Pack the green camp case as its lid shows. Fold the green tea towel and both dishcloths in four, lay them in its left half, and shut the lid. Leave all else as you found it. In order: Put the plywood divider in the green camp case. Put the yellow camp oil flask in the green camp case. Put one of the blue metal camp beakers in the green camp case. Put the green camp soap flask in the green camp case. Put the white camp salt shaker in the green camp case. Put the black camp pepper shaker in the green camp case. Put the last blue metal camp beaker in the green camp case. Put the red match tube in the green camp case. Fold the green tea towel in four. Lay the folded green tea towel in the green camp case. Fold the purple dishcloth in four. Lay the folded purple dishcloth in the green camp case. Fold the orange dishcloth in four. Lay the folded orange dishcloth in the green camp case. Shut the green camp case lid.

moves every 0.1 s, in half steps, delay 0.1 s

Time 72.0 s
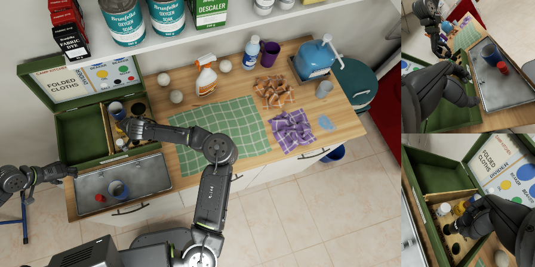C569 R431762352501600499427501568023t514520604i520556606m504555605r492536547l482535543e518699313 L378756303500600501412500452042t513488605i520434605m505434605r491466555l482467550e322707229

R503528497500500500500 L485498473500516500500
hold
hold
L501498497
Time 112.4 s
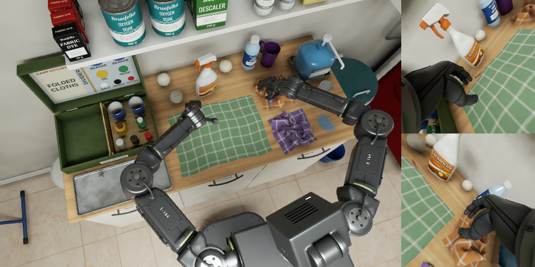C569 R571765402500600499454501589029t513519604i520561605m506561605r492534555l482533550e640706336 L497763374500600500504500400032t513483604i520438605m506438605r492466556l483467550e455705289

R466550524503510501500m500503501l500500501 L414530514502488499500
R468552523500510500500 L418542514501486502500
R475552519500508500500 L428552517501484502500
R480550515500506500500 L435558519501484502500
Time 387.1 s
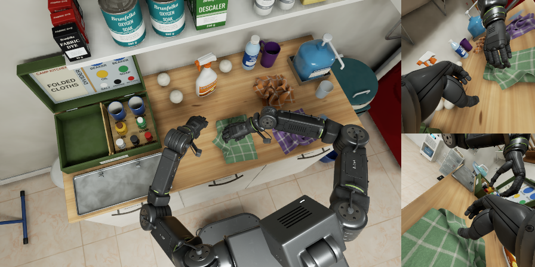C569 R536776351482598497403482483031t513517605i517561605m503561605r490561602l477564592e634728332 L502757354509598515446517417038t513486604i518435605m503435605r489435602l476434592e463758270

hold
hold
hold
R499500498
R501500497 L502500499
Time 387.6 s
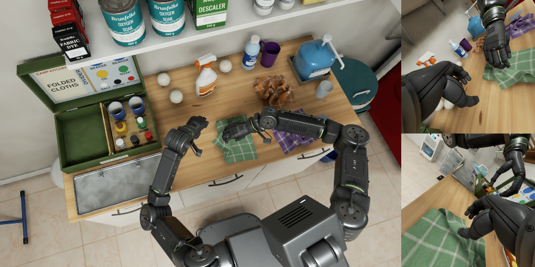C569 R536776351482598497403482483031t513517605i517561605m503561605r490562602l477564592e635728332 L503757353509599515446517418038t513486604i518435605m503435605r489435602l476434592e463758270

R501500497
hold
hold
R496500499 L495498491507498496500
R490502501501500497500 L490496482514496491500
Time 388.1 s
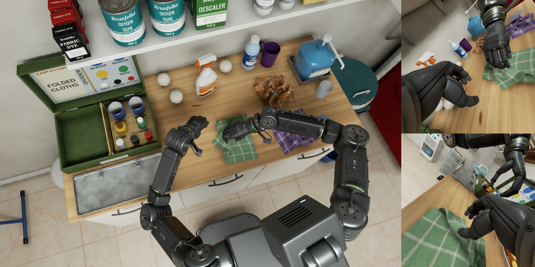C569 R536776351482598497403482483031t513517605i517561605m503561605r490561602l477564592e635728332 L503757354509599515446517418038t513486604i518435605m503435605r489435602l476434592e463758271

R484504501501500496500 L482494470523492486500
R480504502500502494500 L479492463528490482500
R478506503500502494500 L476492459532490481500
R476508504502502493500 L476492459534490481500e516546413
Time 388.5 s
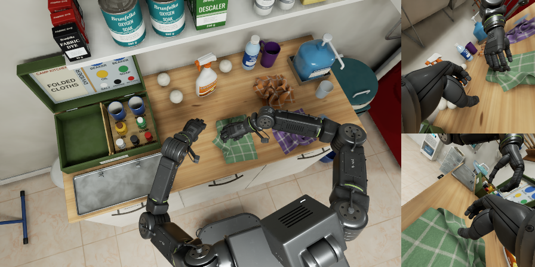C569 R534777351484599497403484483031t513517605i517561605m503561605r490561602l477564592e632728333 L501756350515595526451530418038t513486604i518435605m503435605r489435602l476434592e461763262

R474512504502502493500 L476494459534490481500e537552414
R474516504502502493500 L477496461534490481500e555554419
R473520507502502493500 L477496461534490482500e562550421
R470524506501504491500 L477498461534490482500e556538421
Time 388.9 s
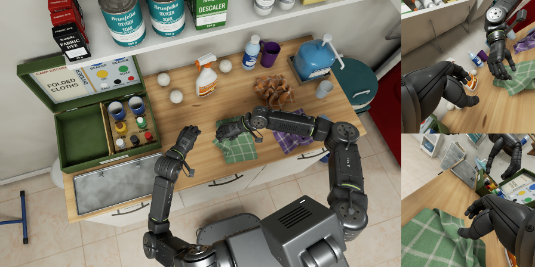C569 R530779353488599498402488484031t513517605i517561605m503561605r490561602l477564592e626728335 L497755344524585546461552424038t513486604i518435605m503435605r489435602l476434592e466771246

R468526506501504491500 L479498461535490484500
R466530507503504491500 L479498461533490485500
R468530506503502491500 L480498464531490486500
R472526505501502491500 L482496470527492487500
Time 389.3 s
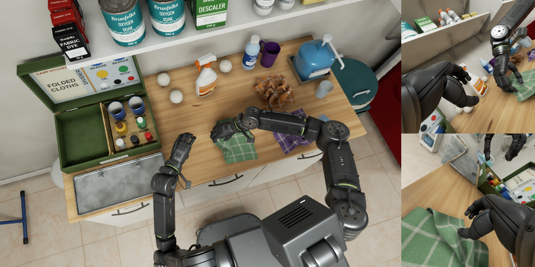C569 R524784354494600499401494486031t513517605i517561605m503561605r490561602l477564592e618729336 L493754338528571564471570435038t513486604i518435605m503435605r489435602l476434592e475777232

R480520502502502493500 L486498477522494491500
R486514502 L490498482516496492500
R492508501501502497500
L500498494504498499500
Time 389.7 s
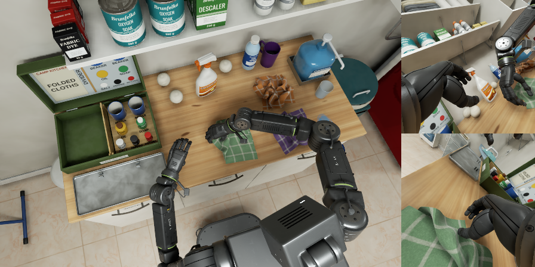C569 R520788355498600499401498487031t513517605i517561605m503561605r490561602l477564592e612730337 L490753334530559575478581445038t513486604i518435605m503435605r489435602l476434592e479777222

hold
hold
L502500499
hold
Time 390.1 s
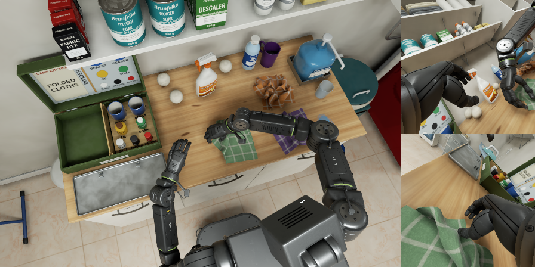C569 R519789355499600500401499488031t513517605i517561605m503561605r490561602l477564592e611730337 L490753333529558576479582446038t513486604i518435605m503435605r489435602l476434592e479777221

hold
R504498499
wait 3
R499502498
R499506498
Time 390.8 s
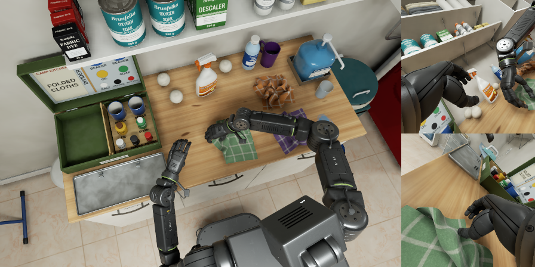C569 R520789355499600500401499488031t513517605i517561605m503561605r490561602l477564592e611730337 L490753333529558576479582446038t513486604i518435605m503435605r489435602l476434592e479777222

R497510499
R497510499501500502500
R497508497
R499506496
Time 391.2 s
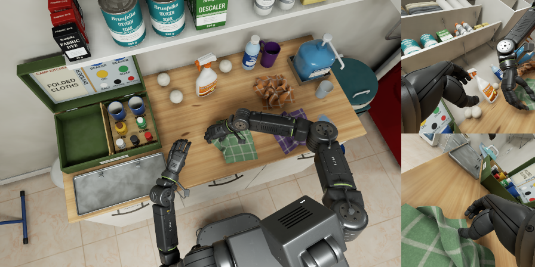C569 R519790355499600500401499488031t513517605i517561605m503561605r490561602l477564592e611731336 L489753333529558576479582446038t513486604i518435605m503435605r489435602l476434592e479777222

hold
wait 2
R502500499
R502502499
R501504497
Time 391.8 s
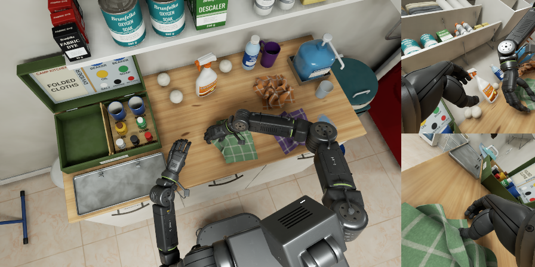C569 R519791355498600500401498488031t513517605i517561605m503561605r490562602l477564592e611732336 L489753333529558576479582446038t513486604i518435605m503435605r489435602l476434592e479777222

R501506497
R501508497
R501508497
hold
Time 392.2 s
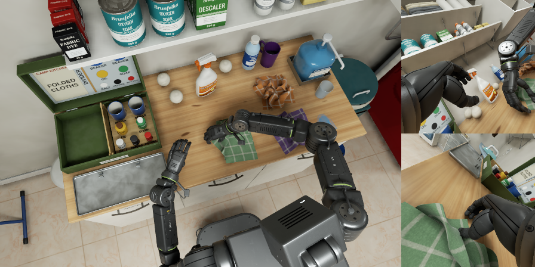C569 R519792355498600500401498488031t513518604i517561605m503561605r490561602l477564592e610732336 L490753333529558576479582446038t513486604i518435605m503435605r489435602l476434592e479777222

L502500499
R502506499
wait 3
Rt500505500i500496500m500496500r500495500l500496500
hold
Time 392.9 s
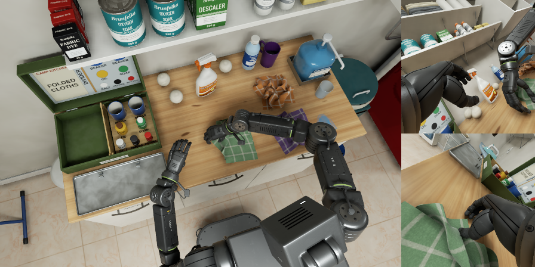C569 R519792355499600500401499488031t513518604i517561605m503561605r490562602l477564592e610732336 L490753333529558576479582446038t513486604i518435605m503435605r489435602l476434592e479778222

Ri500496500m500496500r500495500l500495500
Rt500505500i500496500m500496500r500495500l500495500
Rt500505500i500496500m500496500r500495500l500495500
Rt500503500i500496500m500496500r500495500l500495500
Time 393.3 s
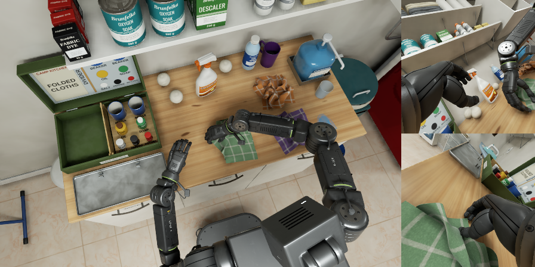C569 R519792355499600500401499488024t513519605i517556605m503556605r490555602l477558592e610732336 L490753333529558576479582446038t513486604i518435605m503435605r489435602l476434592e479778222

R499506498t500500499i500496500m500496500r500495500l500494500
Ri500496500m500496500r500495500l500494500
R499504498i500496500m500496500r500495500l500494500
Ri500496500m500496500r500495500l500494500
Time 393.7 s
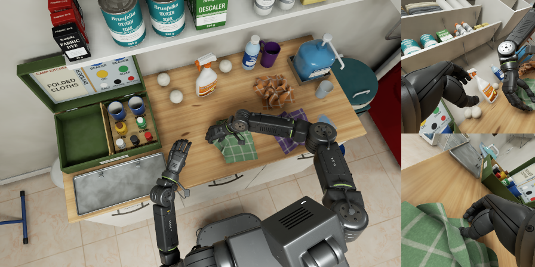C569 R519792355499600500401499488020t513519604i517551605m503551605r490549602l477551592e610732336 L490753333529558576479582446038t513486604i518435605m503435605r489435602l476434592e479778222

R501504497i500495500m500496500r500495500l500494500
R501506497i500495500m500496500r500495500l501494500
Rt500500501i500495500m500495500r500495500l501495500
Ri500495500m500495500r500495500
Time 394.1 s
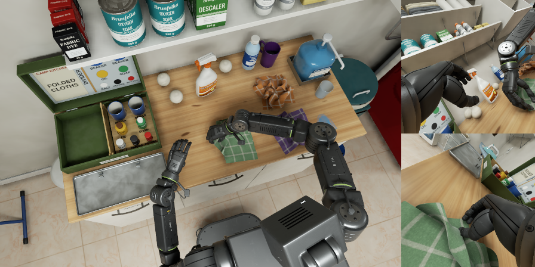C569 R519792355499600500401499488015t513519604i517546605m503546605r489543602l476543592e610732336 L490753333529558576479582446038t513486604i518435605m503435605r489435602l476434592e479778222

Ri500495499m500495500
Ri500495498m500495500
Rt500508499i500498499m500500499
Rt500513498i500497499m500499499
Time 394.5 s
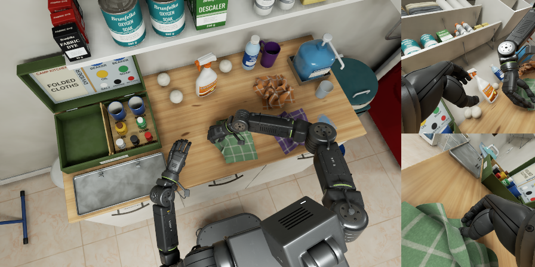C569 R519792355499600500401499488009t513519605i517540604m503540605r489538602l477540592e610732336 L490753333529558576479582446038t513486604i518435605m503435605r489435602l476434592e479778222

Rt500509500i500499500m500498500
Rt500503500i500503501m500501501
Rt501506499i500501500m500499500
Rt501511497i500497499m500497499
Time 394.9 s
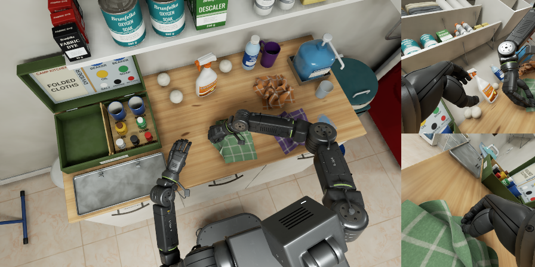C569 R519792355499600500401499488001t513526604i517539604m503539605r489538602l477540592e610732336 L490753333529558576479582446038t513486604i518435605m503435605r489435602l476434592e479778222

Rt501512497i500495498
Rt501508498
Rt501507498
hold
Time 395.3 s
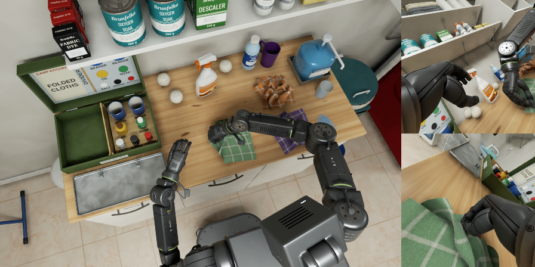C569 R519793355498600500401498488000t513531603i518539604m503537604r489538602l477540592e610733336 L490753333529558576479582446038t513486604i518435605m503435605r489435602l476434592e479778222

R499506498
hold
hold
R501506497
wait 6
R503494497t502513496i498492497m501497498
R504484494t503521491i498488494m501495497
R506472494i499487494m501494497
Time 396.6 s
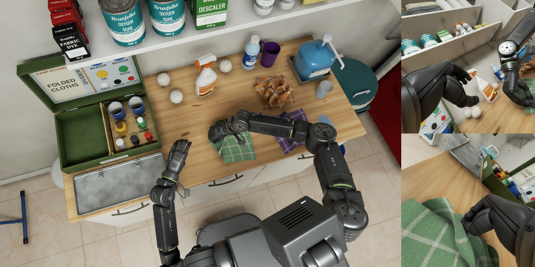C569 R519792355499600500401499488000t512533603i516540605m503536604r489538602l477540592e610733336 L490753333529558576479582446038t513486604i518435605m503435605r489435602l476434592e479778222

R508466493t503520491i500485493
R510464492
R509468495t503520490i498485492
R505478496
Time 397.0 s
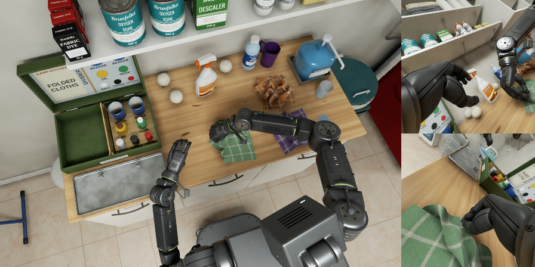C569 R520787354498600500401498488000t512535602i517539604m504536605r489538602l477540592e613730337 L490753333529558576479582446038t513486604i518435605m503435605r489435602l476434592e479778222

Ri498489494m500499496r500504500l500502500
R501496497m500499497l500503500
Rm500498497
Rt502510496i497493497m500498499
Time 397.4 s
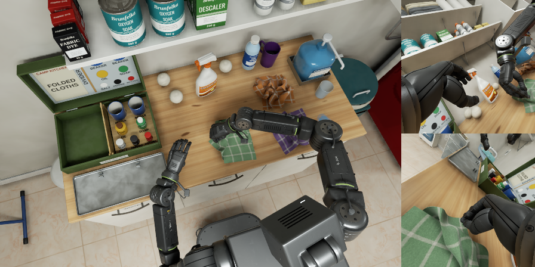C569 R521785354498600500401498488000t512538601i519539604m504539604r489541602l477542592e614729337 L490753334529558576479582446038t513486604i518435605m503435605r489435602l476434592e479778222

Rt501505498i498496498m500499500r500501500l500501500
R499498498500508500500t501498500i500501500m500506501r500506501l499505500
R499498498500516500500t500486502i501514502m499519503r500513501l498513501
R497498499500528500500t500478502i501523501m499522502r500520500l499520500
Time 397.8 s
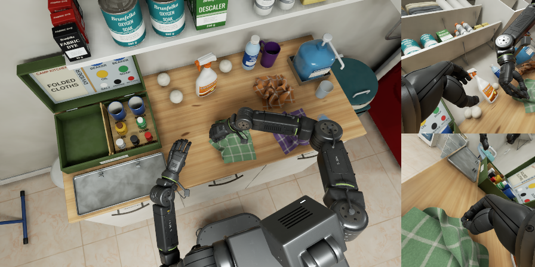C569 R520785354498600500401498490000t512536602i519543605m503542605r489545603l477546592e614729337 L490753333529558576479582446038t513486604i518435605m503435605r489435602l476434592e479778222

R497498497500534500500t500480502i500520500m500519500l500514500
R495498497502538499500i499512499r500511499l501508499
R495498497502540499500l501506499
R497500497500540500500t500499500i499501499e498500501
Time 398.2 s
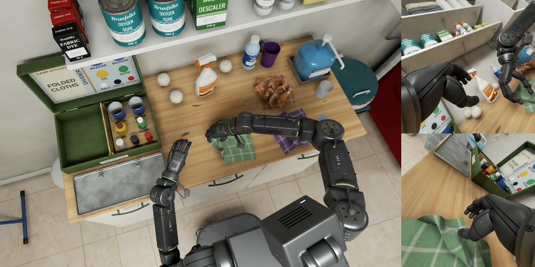C569 R520785354499600500401499511037t512515604i519564606m503564605r489564602l476563592e615728337 L490753333529558576479582446038t513486604i518435605m503435605r489435602l476434592e479778222

R496500495500540500500
R497500497500540500500
R497500497500540500500
R495502497500540500500
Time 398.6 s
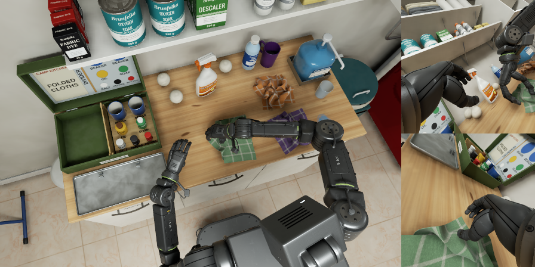C569 R519785354499600501406499534038t512514604i518564605m503565605r489565602l477567592e615729337 L490753333529558576479582446038t513486604i518435605m503435605r489435602l476434592e479778222

R495504497500540500500
R497508497500540500500
R499512498500538500500
R499516496500534500500e484516495
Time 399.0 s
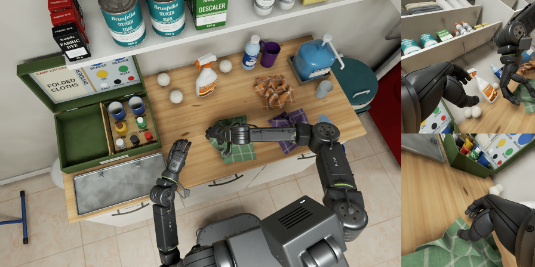C569 R518786354499600500417499556038t512514604i518564605m503565605r489565602l477567592e613732336 L490753333529558576479582446038t513486604i518435605m503435605r489435602l476434592e479778222

R499516496500526500500
R499518498502516499500
R501518497
R501516497
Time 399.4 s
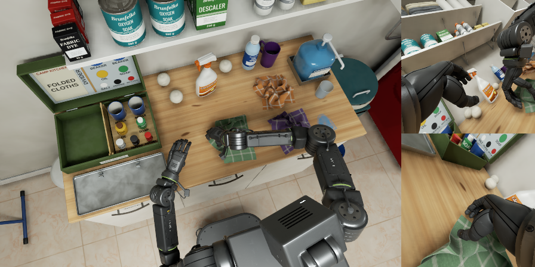C569 R518789354500600500427499568038t512514604i518564605m503565605r489565602l477567592e611735335 L490753333529558576479582446038t513486604i518435605m503435605r489435602l476434592e479777222

R501512497500500500500
hold
hold
hold
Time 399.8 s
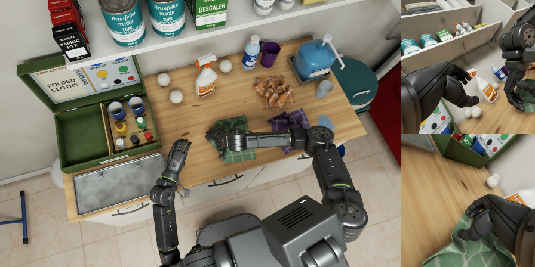C569 R518791354500600501427499568038t512514604i518564605m503565605r489565602l477567592e610737334 L490753333529558576479582446038t513486604i518435605m503435605r489435602l476434592e479777222

hold
R502502499
R502504499
R502508499
R501508497
R501508497
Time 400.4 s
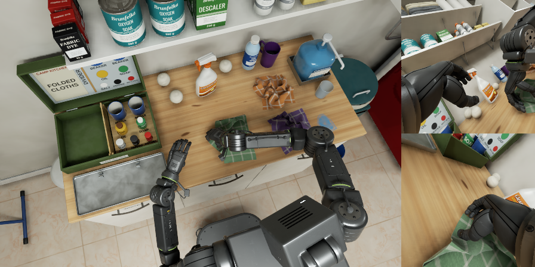C569 R518792354500600501427499568038t512514604i518564605m503565605r489565602l477567592e610737334 L490753333529558576479582446038t513486604i518435605m503435605r489435602l476434592e479777222

R501508497
R502508499
Rt501499501
R502506499t502499501
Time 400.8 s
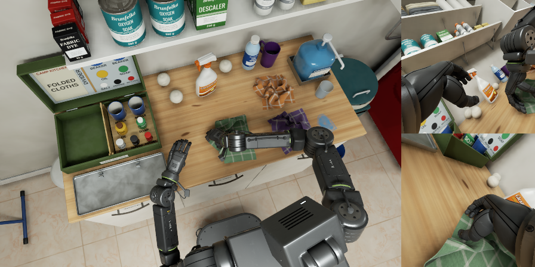C569 R518793353500600500427500568038t512514604i518564605m503565605r489565602l477567592e610737334 L490753333529558576479582446038t513486604i518435605m503435605r489435602l476434592e479777222

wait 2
Rt501505500i500496500m500495500r500495500l500494500
hold
R502506499i500496500m500495500r500495500l500494500
Ri500496500m500495500r500495500l500494500
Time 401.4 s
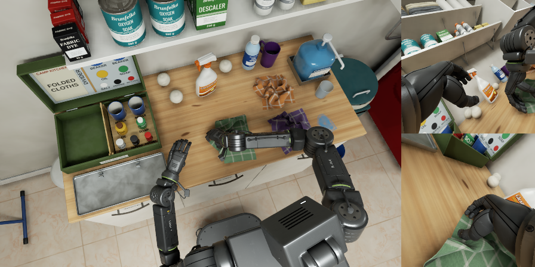C569 R518793353500600500427500568034t512515604i518562605m503561605r489562602l477562592e610737334 L490753333529558576479582446038t513486604i518435605m503435605r489435602l476434592e479777222

Rt501505500i500496500m500495500r500495500l500495500
Ri500496500m500495500r500495500l500495500
R502506499t501506500i500496500m500495500r500495500l500495500
Rt501506500i500496501m500495500r500495500l501495500
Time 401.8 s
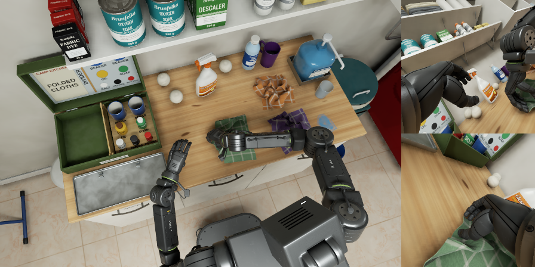C569 R518793353500600500427500568028t512515605i518557605m503556605r489556602l476556592e610737334 L490753333529558576479582446038t513486604i518435605m503435605r489435602l476434592e479777222

Rt501507500i500496501m500494500r500495500l501495500
Rt501507500i500495500m500494500r500495500l500495500
R502506499t501505500i500493500m500494500r500495500l500495500
Rt501502499i500493499m500494499r500495500l500495500
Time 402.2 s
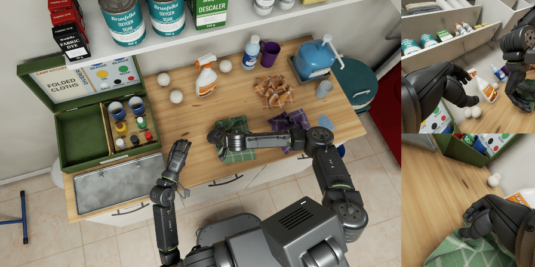C569 R518792353500600500427500568020t512518605i518552606m503550606r489550602l477550592e610737334 L490753333529558576479582446038t513486604i518435605m503435605r489435602l476434592e479777222

Ri500493499m500493499r500494500l500495500
Ri500494499m500493499r500494500l500495500
Rm500494499r500494500l500495500
Ri500496499m500494499r500495500
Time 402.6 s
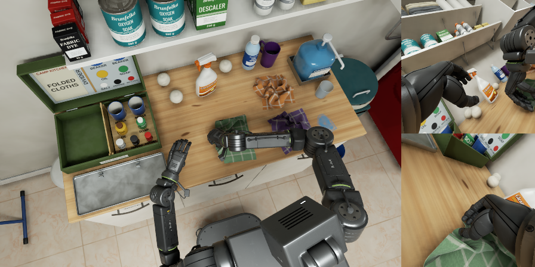C569 R518793354500600500427500568013t511518604i518544605m503544606r489543603l476544592e610737334 L490753333529558576479582446038t513486604i518435605m503435605r489435602l476434592e479777222

Ri500497499
Ri500497500
hold
R502506499
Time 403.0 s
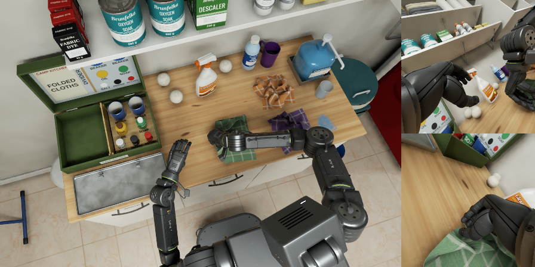C569 R518793354500600501427500568009t511518604i518540604m503540606r489538603l477540592e610737334 L490753333529558576479582446038t513486604i518435605m503435605r489435602l476434592e479777222

Rt502509499i499501500
Rt502513498i499499499m501496498
Rt503516498i499498499
hold
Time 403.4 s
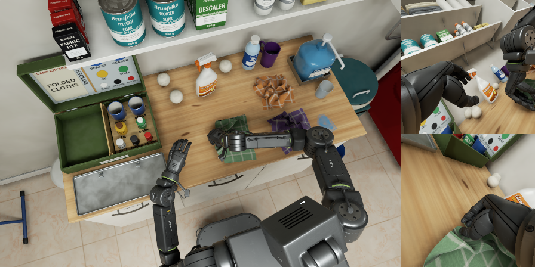C569 R518793354500600501427500568005t511521604i517539604m503539605r489538603l477540592e610737334 L490753333529558576479582446038t513486604i518435605m503435605r489435602l476434592e479777222

Rm501496498
Rt502508498i500498499
R501506497i500497499
hold
hold
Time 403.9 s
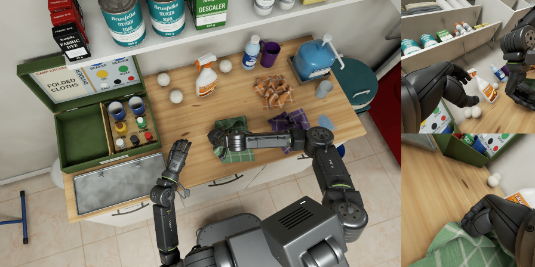C569 R518793354500600501427499568000t512528603i517537603m504539605r489538603l477540592e610737334 L490753333529558576479582446038t513486604i518435605m503435605r489435602l476434592e479777222

Rt502508498
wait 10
R506496498t503515495i499495498m500494497
R507484496t504523491i499491496m500492496
R510474497t504523490i499491495
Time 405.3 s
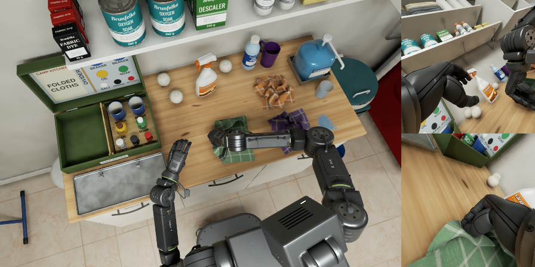C569 R518792353500600501427500568000t512530603i516536603m504539606r489538603l477540592e610737334 L490753333529558576479582446038t513486604i518435605m503435605r489435602l476434592e479777222

R511466494i500489494m500491495
R511464494
R511468494t503523490
R507478496
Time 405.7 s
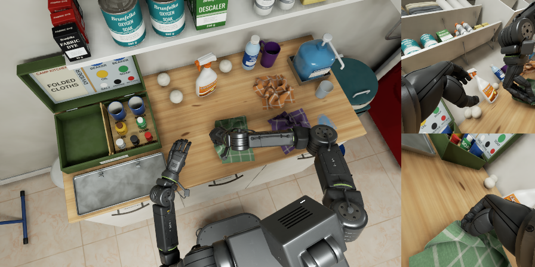C569 R519787353500600501427499568000t513530603i517536603m505540606r489538603l477540592e612735335 L490753333529558576479582446038t513486604i518435605m503435605r489435602l476434592e479777222

hold
hold
hold
R508492498501494502500
R513486496501486504500
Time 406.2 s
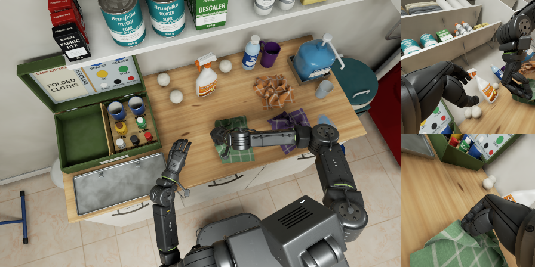C569 R520785353500600501427499568000t512531603i517537603m505540606r489538603l477540592e613734335 L490753334529558576479582446038t513486604i518435605m503435605r489435602l476434592e479777222

R523480493504478505500
R527476493504474505500
R530474490504470507500
R531474492504468507500
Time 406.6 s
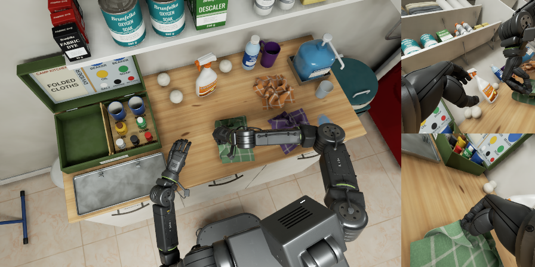C569 R523782352497600502420497560000t512531603i517537603m505540606r489538603l477540592e618732335 L490753333529558576479582446038t513486604i518435605m503435605r489435602l476434592e479777222

R532478489505468509500
R534480487503466510500
R537486484504468511500
R537490484504468513500
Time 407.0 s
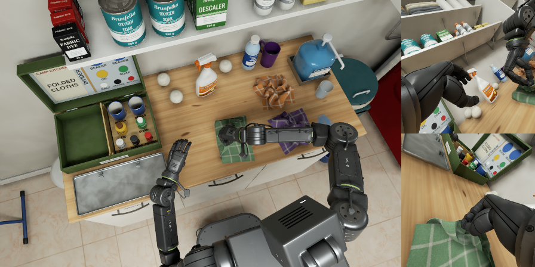C569 R528778351492600504410491543000t512531603i517537603m505540606r489538603l477540592e628729334 L490753333529558576479582446038t513486604i518435605m503435605r489435602l476434592e479777222

R538498481503470516500e554480484
R538502481503470516500
R538506481503472516500
R536508480503472516500
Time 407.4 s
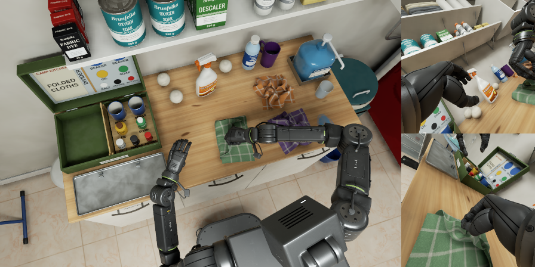C569 R534777348482598504405482524000t512531603i517537603m505540606r489538603l477540592e637725331 L490753333529558576479582446038t513486604i518435605m503435605r489435602l476434592e479778222

R534510481503474516500
R534514482501476516500
R532518483501480515500
R532520483501482515500
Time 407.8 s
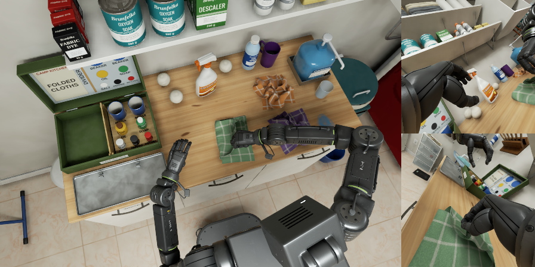C569 R540779345472596502404472508000t512531603i517537603m505540606r489538603l477540592e644723328 L490753333529558576479582446038t513486604i518435605m503435605r489435602l476434592e479778222

R530522484501484515500
R529522484501484515500
R527522487501486515500
R523520486500488513500
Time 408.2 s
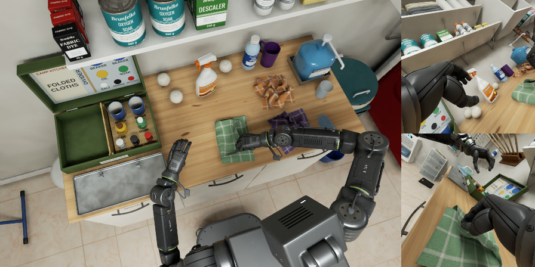C569 R545783342464593499407464499000t512531603i517537603m505540606r489538603l477540592e650726324 L490753334529558576479582446038t513486604i518435605m503435605r489435602l476434592e479778222

R518516490499490511500
R512510492501492508500
hold
R503502497
